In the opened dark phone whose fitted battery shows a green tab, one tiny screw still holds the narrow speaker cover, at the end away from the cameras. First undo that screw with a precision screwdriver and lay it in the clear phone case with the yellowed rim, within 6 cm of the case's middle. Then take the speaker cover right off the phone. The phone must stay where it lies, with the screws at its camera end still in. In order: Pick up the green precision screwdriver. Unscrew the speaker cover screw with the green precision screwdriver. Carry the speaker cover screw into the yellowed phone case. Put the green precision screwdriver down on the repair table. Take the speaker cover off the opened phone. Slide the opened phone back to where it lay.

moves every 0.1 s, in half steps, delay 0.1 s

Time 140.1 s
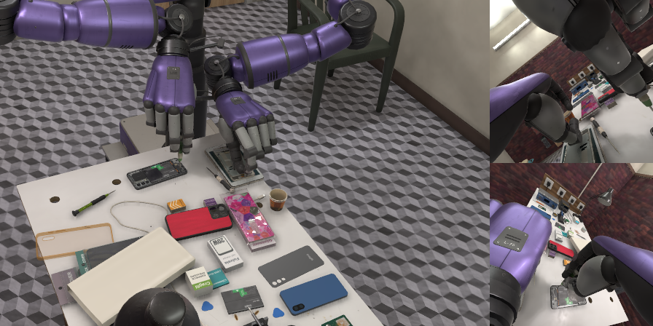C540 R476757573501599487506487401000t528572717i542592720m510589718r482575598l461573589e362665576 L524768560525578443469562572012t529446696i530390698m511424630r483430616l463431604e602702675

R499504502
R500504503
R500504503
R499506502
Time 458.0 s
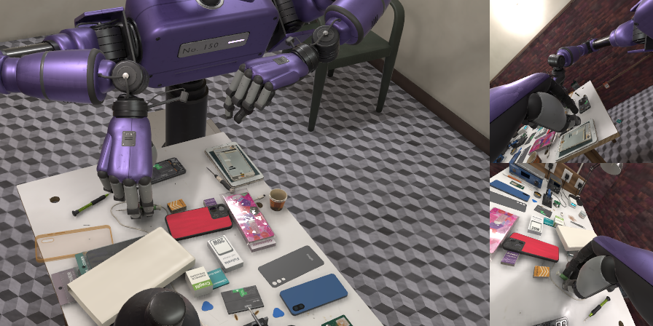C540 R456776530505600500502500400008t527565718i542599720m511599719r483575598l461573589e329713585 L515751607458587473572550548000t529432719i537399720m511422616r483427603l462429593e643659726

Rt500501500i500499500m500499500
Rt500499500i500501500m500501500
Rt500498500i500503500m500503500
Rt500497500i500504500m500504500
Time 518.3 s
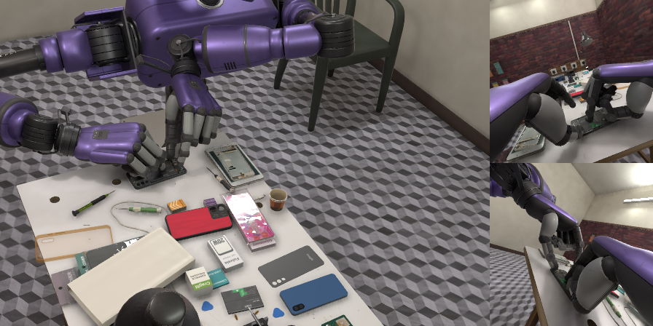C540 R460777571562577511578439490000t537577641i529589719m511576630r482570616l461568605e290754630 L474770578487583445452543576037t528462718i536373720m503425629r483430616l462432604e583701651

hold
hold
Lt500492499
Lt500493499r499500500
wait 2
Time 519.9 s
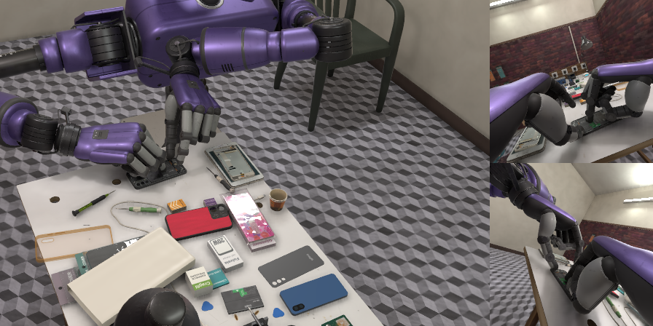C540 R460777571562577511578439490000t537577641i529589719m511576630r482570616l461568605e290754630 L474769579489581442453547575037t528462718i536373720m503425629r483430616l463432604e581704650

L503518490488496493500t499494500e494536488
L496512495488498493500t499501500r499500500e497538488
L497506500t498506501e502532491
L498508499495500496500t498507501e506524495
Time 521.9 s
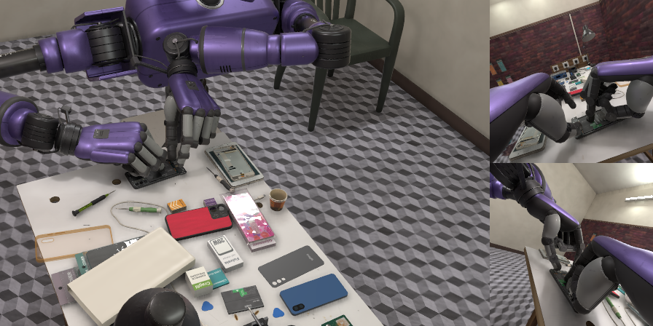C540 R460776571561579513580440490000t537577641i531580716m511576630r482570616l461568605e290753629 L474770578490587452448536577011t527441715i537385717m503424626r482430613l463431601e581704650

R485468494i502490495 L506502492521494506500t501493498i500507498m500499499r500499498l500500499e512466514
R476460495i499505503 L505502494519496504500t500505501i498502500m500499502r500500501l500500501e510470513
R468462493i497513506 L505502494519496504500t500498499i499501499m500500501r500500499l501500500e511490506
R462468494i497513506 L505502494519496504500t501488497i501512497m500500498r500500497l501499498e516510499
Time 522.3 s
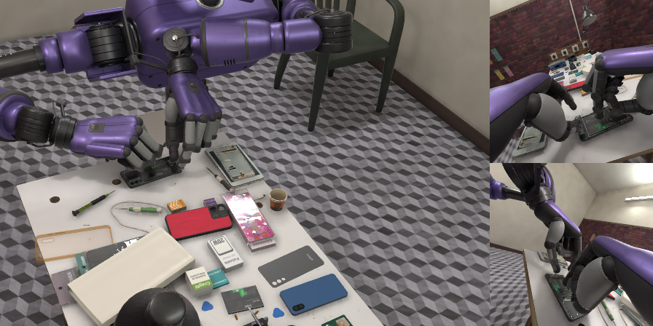C540 R456769569560579512580441490000t537577641i532574714m511576630r482570616l461568605e290753631 L476771576488593466443522579017t527446716i536382718m503424627r482429614l462432603e580696653

R459472495 L506506495519496504500t499506501i498498501m499499502r500500501l501500501e510506500
R459472495i500502501 L505506494519494504500t499505501i498494501m499499502r500500501l500500501e505494504
R464472495 L504500495516494505500t500495499i500505499m500499499r500500498l501500499e504500501
R468478496 L505500496513496502500t500507501i498497500m500500502r500500501l500500501
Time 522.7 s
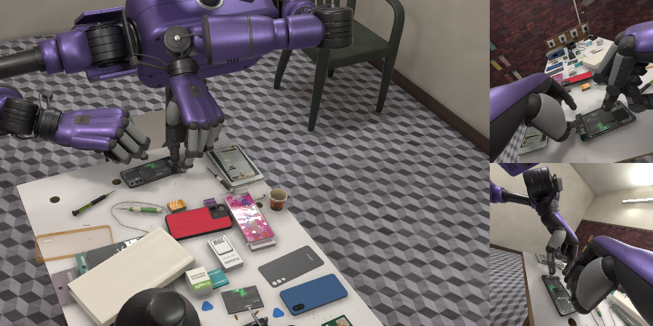C540 R448763568561579512580440490000t537577641i530582717m511576630r482570616l461568605e288756634 L476773576486597479440509579019t526448716i536381719m503424628r482429615l463432603e580694653

R475486496 L504504495510498503500t500505501i498493501
R481486498 L501504498508498503500t500496499i499504499m500500499r500500499l501500499
R490490500 Lt502477494i502522495m500501494r500500495l501499495
L500500500500500500500t503469490i503532491r500500495l502499495
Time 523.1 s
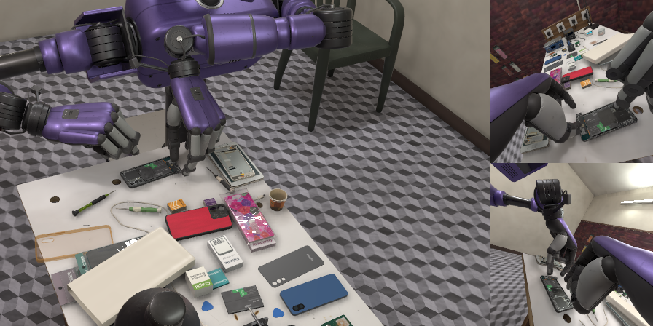C540 R442759567561579512580440490000t537577641i530584718m511576630r482570616l461568605e288758636 L477773575484598488437499578013t527443715i536382718m503425627r482429613l463431602e580695653

Lt502480493i502521493m500501494r500499495l501499496
Lt498527507i494482506m499499507r500500505l500501505
Li494478507m499500504r500500504l500501503
Li495481506m499499504l500500503
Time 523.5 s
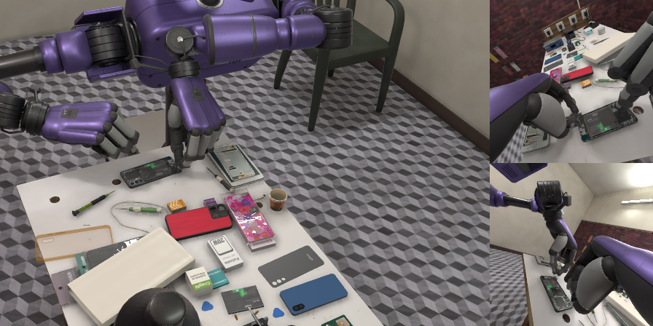C540 R442759567560579513580441490000t537577641i530584718m511576630r482570616l461568605e288757636 L477773575484598488437499578003t527438714i536393717m503425626r483430613l463431601e580695653

Lm499499503r500500502l501500502
L500498503i498499500
hold
Li499501500
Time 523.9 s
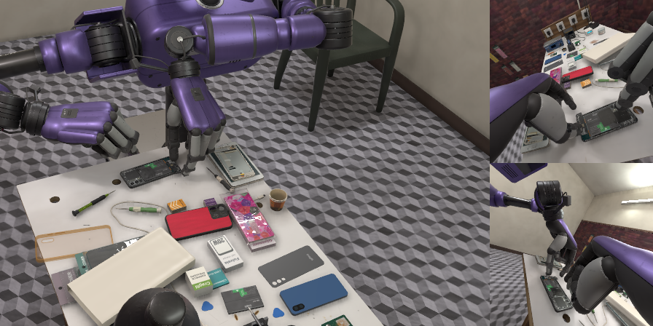C540 R442759567560579513580441490000t537577641i530584718m511576630r482570616l461568605e288757636 L477773575484598488437499578025t526454718i535380720m503425628r483430615l463432604e580695653

L499500502
hold
L498500503i499502499
L495500504
L489500504
L486498505i499501500
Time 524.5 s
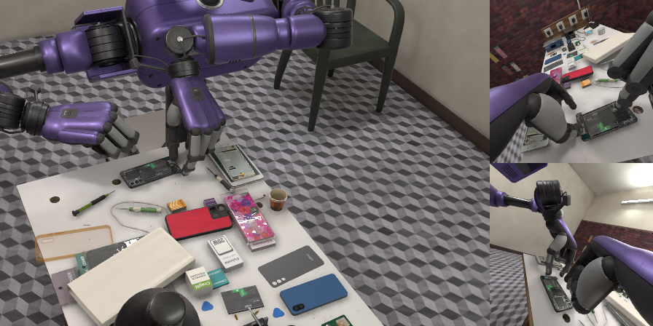C540 R442759567560579513580441490000t537577641i530584718m511576630r482570616l461568605e288757636 L477773576484598488437499578025t526455718i536381720m503425629r483430616l463432604e579695653

L485498506
L485500506
L486504505e498510496
L492506504i499501500
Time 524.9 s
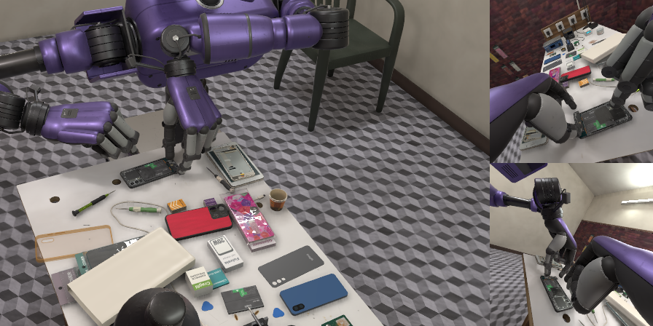C540 R442759567560579513580441490000t537577641i530584718m511576630r482570616l461568605e288757636 L474773576484598488437499578026t526455718i536381720m503425629r483430616l463432604e576695652

hold
hold
L499498502
Lr499500500
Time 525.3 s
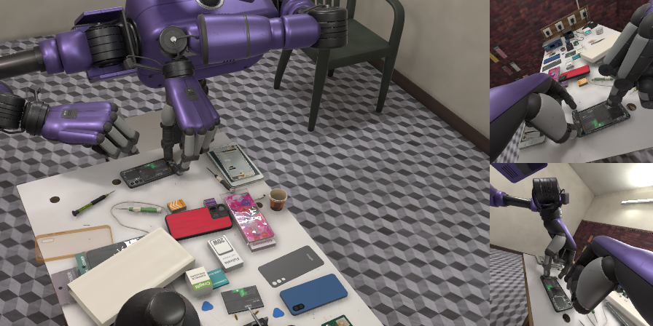C540 R442759567560579513580441490000t537577641i530584718m511576630r482570616l461568605e288757636 L473774577484598488437499578026t526455718i537380720m503425629r483430616l463432604e576695652

hold
hold
R499498502
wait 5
Lr501500500
hold
hold
hold
hold
Lr499500500
hold
hold
hold
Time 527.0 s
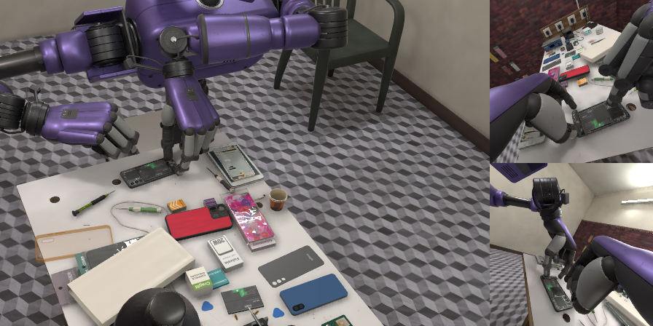C540 R442759567560579513580441490000t537577641i530584718m511576630r482570616l461568605e288757636 L473774577484598488437499578026t526455718i537380720m503425629r482430616l463432604e576695652

hold
hold
hold
hold
hold
hold
Lr501500500
hold
hold
hold
hold
Lr499500500
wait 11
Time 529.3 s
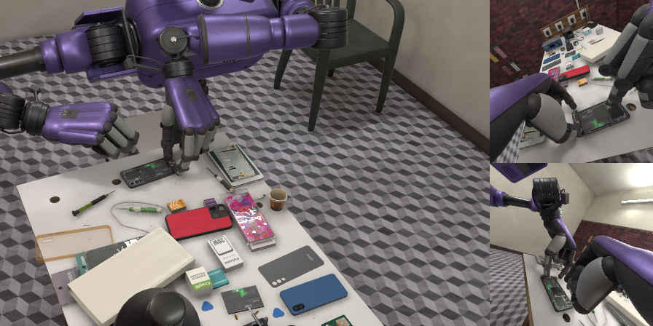C540 R442759567560579513580441490000t537577641i530584718m511576630r482570616l461568605e288757636 L473774577484598488437499578026t526455718i537380720m503425629r482430616l463432604e576695652

hold
Lr501500500
hold
hold
hold
hold
Lr499500500
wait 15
L499500502
Lr501500500
L500502500
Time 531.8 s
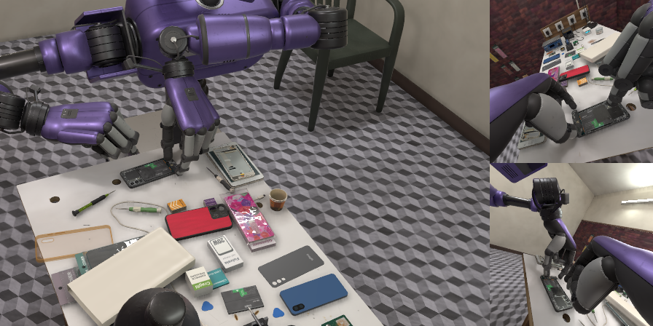C540 R442759567560579513580441490000t537577641i530584718m511576630r482570616l461568605e288757636 L473774577484598488437499578026t526454718i537380720m503425629r482430616l463432604e576695652

hold
hold
Lt500499500
Lr499500499
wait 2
Lt500496500i498498500m500499501
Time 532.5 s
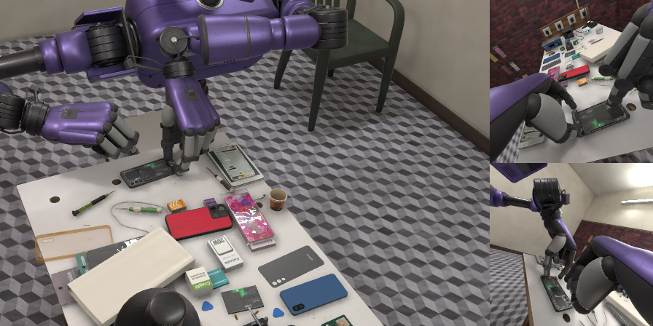C540 R442759567560579513580441490000t537577641i530584718m511576630r482570616l461568605e288757636 L473774576483598488437499578026t526455718i537380720m503425629r482430616l463432604e576695652

Lt500488500i498506500
Lt500487500
Lt500495499i498508499
Lt499496500i498509499
Li498509499
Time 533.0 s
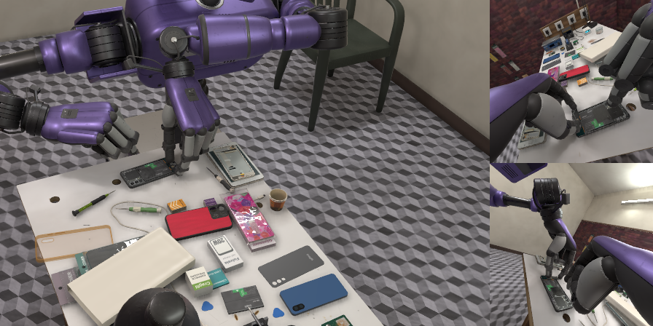C540 R442759567560579513580441490000t537577641i530584718m511576630r482570616l461568605e288757636 L473774576483598488437499578015t527444718i536381720m503425628r482430616l463432604e576695652

hold
Li499509499
Li499509499
Li499509499
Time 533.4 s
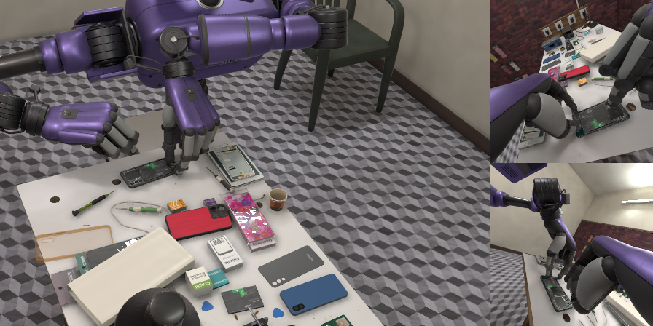C540 R442759567560579513580441490000t537577641i530584718m511576630r482570616l461568605e288757636 L473774576483598488437499578012t527443718i536385720m503426628r482430616l463432604e576695652

Lt500495498i497499498m502498501
Lt500492498i496501498m503499497r501499495l501499496
Li495502498m504501494r501500495
Lm503501494r500500495l501499496
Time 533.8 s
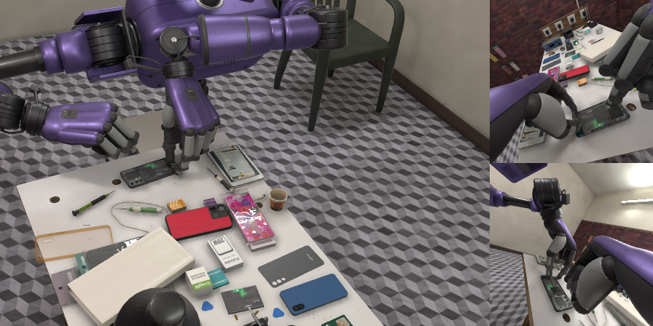C540 R442759567560579513580441490000t537577641i530584718m511576630r482570616l461568605e288757636 L473774576483598488437499578011t526442718i533385719m506424626r483429613l463431601e576695652

Li497504499m502500494r500500495l501499496
Li498504499m502500494r500499495l501499496
Li498504499m501500495r500499495l500499496
Lm501499496r500499495l500499496
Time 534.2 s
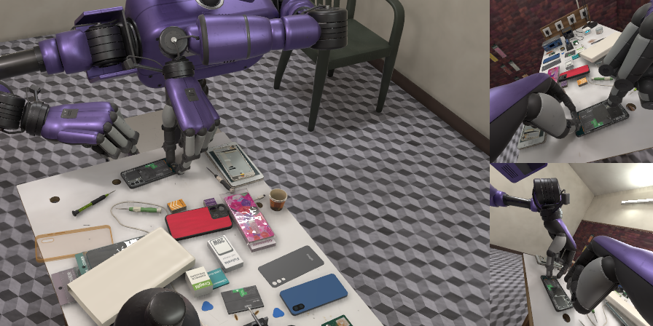C540 R442759567560579513580441490000t537577641i530584718m511576630r482570616l461568605e288757636 L473774576483598488437499578010t526441718i529385719m509425618r483429607l463429596e576695652

Li499504499m501498497r499499496l500499496
Lm501498497r499498497l500499497
Li500504499m500499498
Li500504499m500499499r500498498
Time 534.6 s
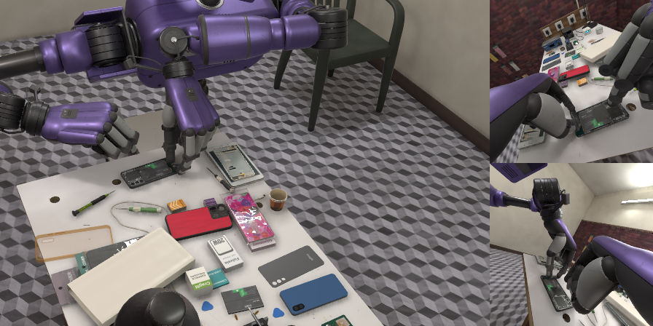C540 R442759567560579513580441490000t537577641i530584718m511576630r482570616l461568605e288757636 L473774576483598488437499578011t526441718i528384719m510423613r482428602l462428592e576695652

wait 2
L500498503
L500494503
L499488502t500496499i499504500m501500500
L500484500t501497499i499502500m501500502r500500501l501501502
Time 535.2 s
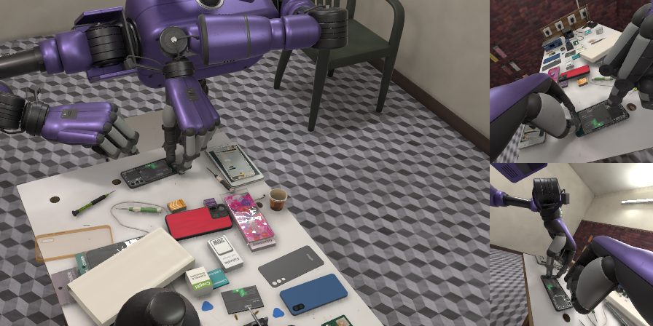C540 R442759567560579513580441490000t537577641i530584718m511576630r482570616l461568605e288757636 L473774576484598488437499578011t526441718i528384719m510422613r483427601l462428591e576695652

L501482498m501500504r500500503l501501503e505492504
L506482495m500501505r500501504l501501503e507484508
L516484482l501501502e518494506
L526492469
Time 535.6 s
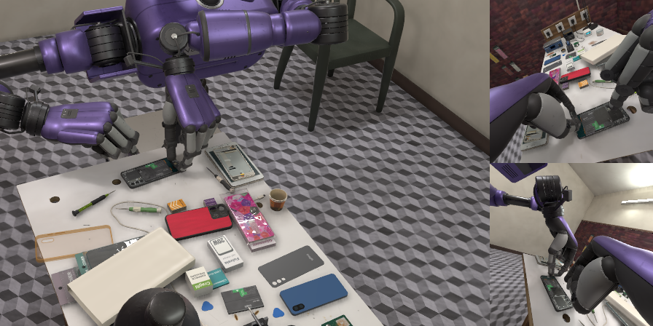C540 R442759567560579513580441490000t537577641i530584718m511576630r482570616l461568605e288757636 L474770575484598488437500578011t526440717i526383720m511423617r483427604l462429594e576690654

L531498461
L530498463
L532498464
L532500464
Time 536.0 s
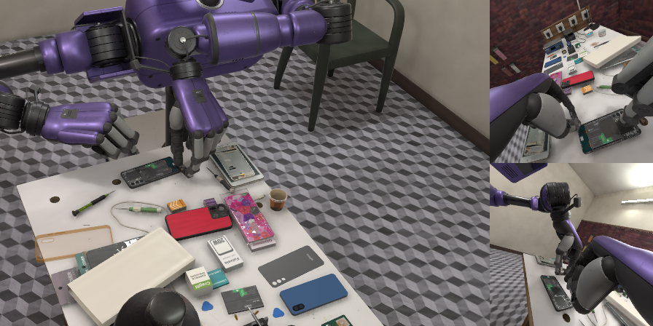C540 R442759567560579513580441490000t537577641i530584718m511576630r482570616l461568605e288757636 L481770567484598489438499578010t526440717i526383720m511424617r483428605l463430595e581693654

L530502463t500497499i500504499e520516497
L528502466t500496499m500499500r499500499e516520495
L520508477i500505499m500499498r499499498l500499499e513524492
L512518487m500499497r499499497l500499498
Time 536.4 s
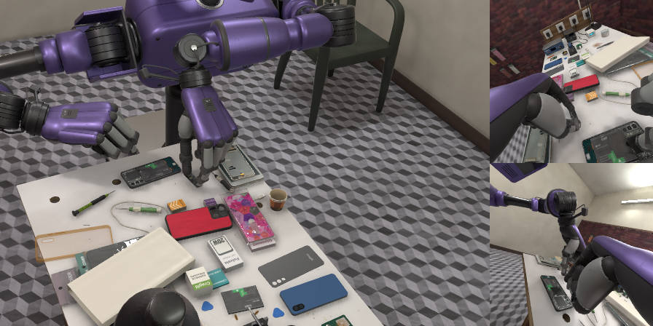C540 R442759567560579513580441490000t537577641i530584718m511576630r482570616l461568605e288757636 L487771560484598489438498578010t526440717i526383719m511424617r483428605l463430595e583694654

L504520495i501505499m500499497r500499497l501499497
L499514502t501495499r500499497l501499498
L498506503t501496499
Lt501498499i500503499m500500501r500500501l501500501
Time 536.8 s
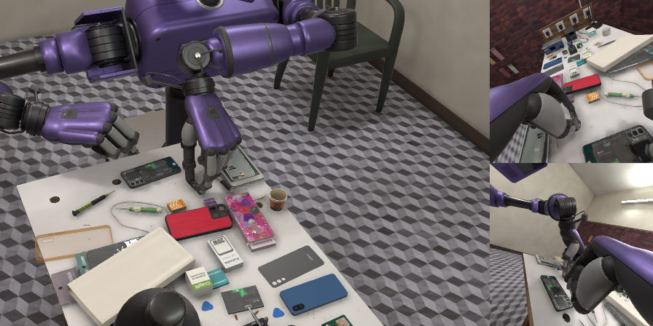C540 R442759567560579513580441490000t537577641i530584718m511576630r482570616l461568605e288757636 L488775557484598488438499578011t526440717i527384719m511422614r482427601l462428592e584696653

Lm500501503r500501503l501501503
Lm500501504r500501503
Lr500501502l501501502
hold
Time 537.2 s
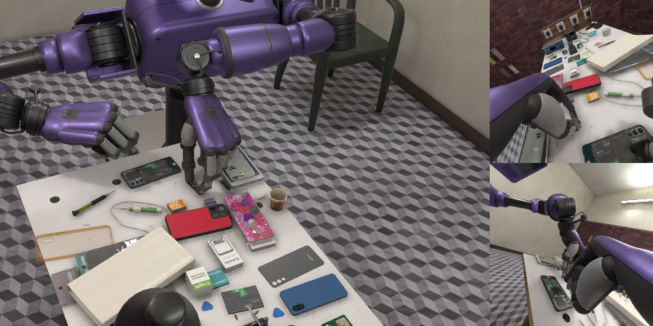C540 R442759567560579513580441490000t537577641i530584718m511576630r482570616l461568605e288757636 L488775557484598488437499578011t526441717i527384719m511423616r483427604l462429594e584696653

L500496503
hold
L499496502
hold
hold
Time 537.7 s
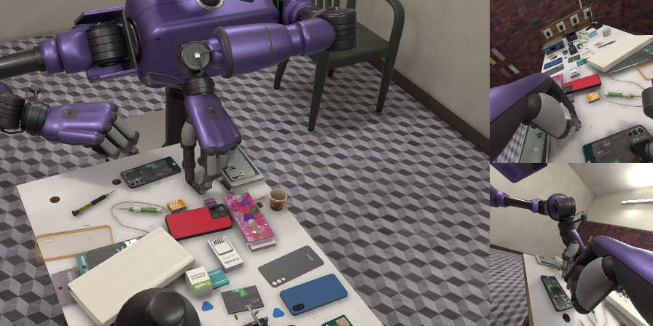C540 R442759567560579513580441490000t537577641i530584718m511576630r482570616l461568605e288757636 L488775557484598488437499578011t526441717i527384719m511423618r483428605l462429595e584696653

hold
L500500503
L499504502
L499504502
L499502502
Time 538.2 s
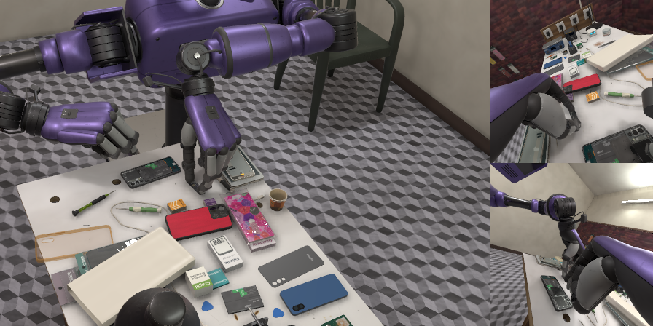C540 R442759567560579513580441490000t537577641i530584718m511576630r482570616l461568605e288757636 L488775557484598488437499578011t526441717i527384719m511423618r483428605l463429595e584697653

hold
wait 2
Lt500499500i500502500m500500503r500500502l501500502
Lt500505500i499500500m500500504r500501503l501501503
Lt500512500i500498500r500502508l500501503
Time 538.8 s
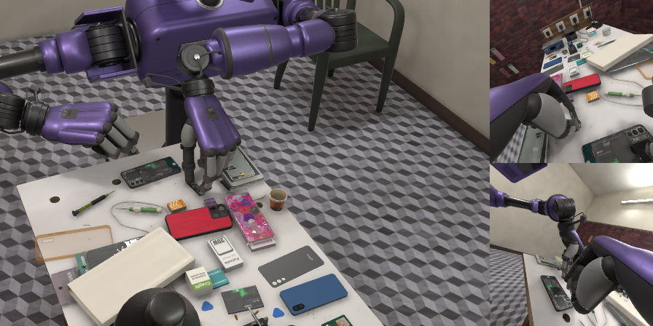C540 R442759567560579513580441490000t537577641i530584718m511576630r482570616l461568605e288757636 L488776557484598488437499578011t526441717i527384719m512424619r483428606l463430596e584697653

Lt500514500i500497500m499500504r500502509l500501503
Lm499500504l500501503
Lm500500504l501500503
Lm500500504l501500503
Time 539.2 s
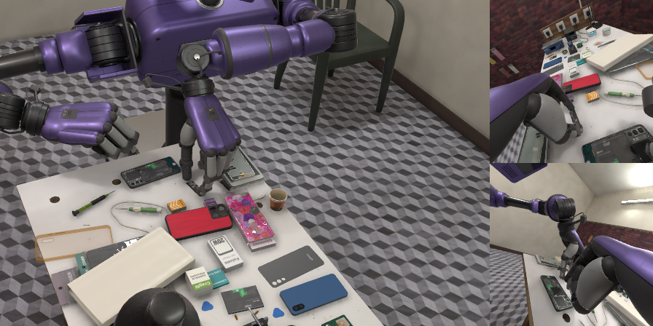C540 R442759567560579513580441490000t537577641i530584718m511576630r482570616l461568605e288757636 L488776557484598488437499578026t526455717i527380719m511424624r483430615l462431600e584697653

Lt500501501m500500504l501500503
Lm500500504
Ll500500502
hold
hold
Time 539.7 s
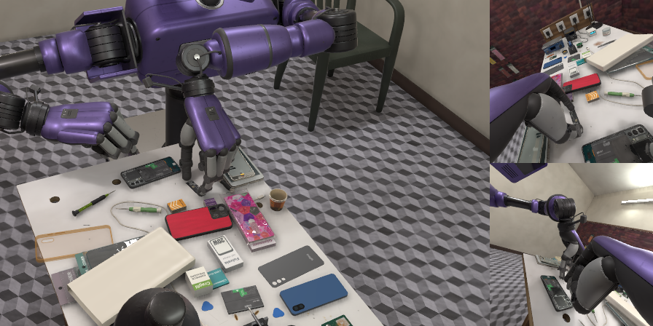C540 R442759567560579513580441490000t537577641i530584718m511576630r482570616l461568605e288757636 L488776557484598488437499578027t526456718i527380719m511424629r483430616l462431604e584697653

hold
L499492502
L499482502
L500474503
L500466503
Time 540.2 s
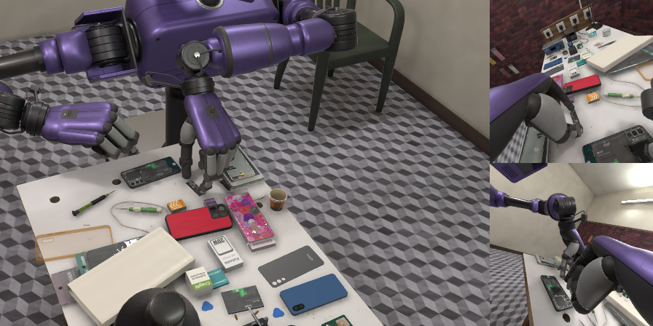C540 R442759567560579513580441490000t537577641i530584718m511576630r482570616l461568605e288757636 L488773557484598488437499578028t526456718i527380719m511424629r483430616l462431604e584696653

L499460502e500494503
L499458502e498490503
L498464503
L500476503
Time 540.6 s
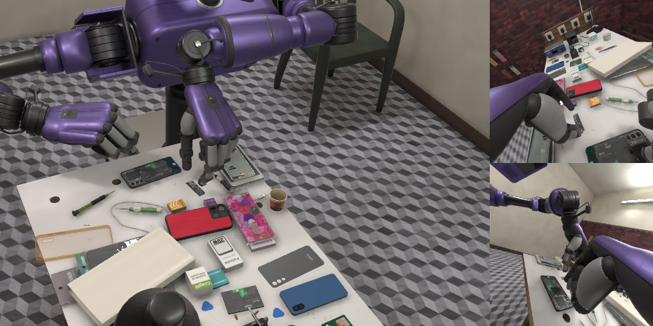C540 R442759567560579513580441490000t537577641i530584718m511576630r482570616l461568605e288757636 L488765557484598488437499578028t526456718i527380719m511424629r483430616l462431604e583692655

L500492503
L499498502
hold
hold
R506506505 L499486502
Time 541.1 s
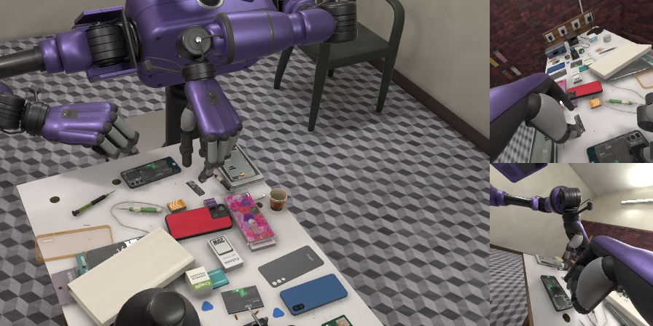C540 R442759567560579513580441490000t537577641i530584718m511576630r482570616l461568605e288757636 L488763558484598488437499578028t526456718i527380719m511424629r483430616l462431604e583691655

R515516506 L499470502
R524526511 L500454503
R528530513 L502446504e501490506
R529534514 L508444509499500502500e511488508
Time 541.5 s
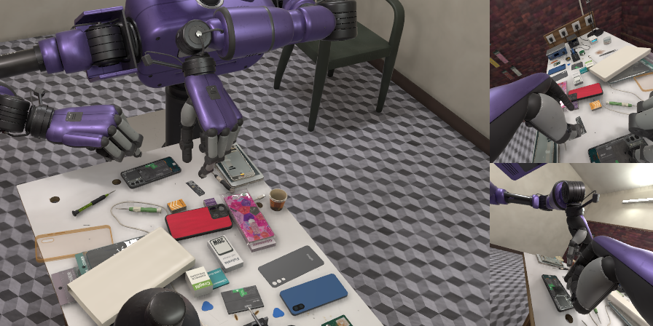C540 R445763568560579513580441490000t537577641i530584718m511576630r482570616l461568605e288756635 L488758558484598488438499578028t526456718i527380719m511424629r483430616l462431604e583689656

R529534512 L515444516496500505500e524474518
R526530509 L523450522495500506500e539460531
R517528510 L531454528494500508500e556472532
R511524508 L533460532494500511500
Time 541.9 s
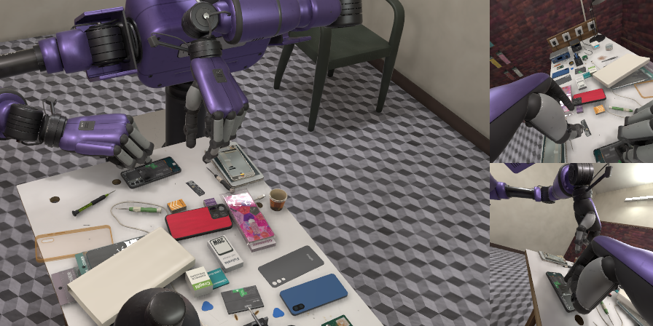C540 R452771570560579514580441490000t537577641i530584718m511576630r482570616l461568605e289755633 L492745561480597485437500578028t526456718i527380719m511424629r483430616l462431604e590678664

R508520503 L536464532496500512500
R502512501 L538464533497500510500
R499506502 L535464533497500508500
R500502503 L532470531497500508500
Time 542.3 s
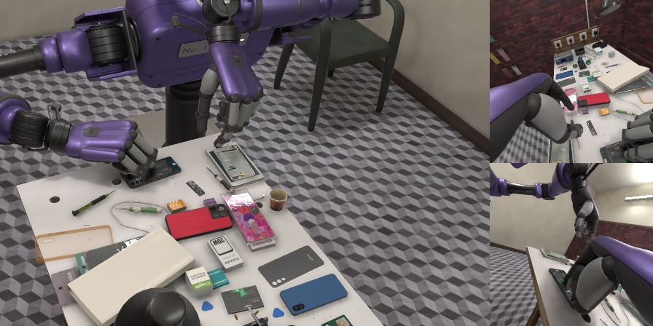C540 R454776570560579513580441490000t537577641i530584718m511576630r482570616l461568605e289755633 L499738567473594480437499578028t526456718i527380719m511424629r483430616l462431604e601677669

R500504503 L525474526500502507500e550512517
Ri500499500 L522480521501502506500
R499504502 L516482515500500503500
L508492509
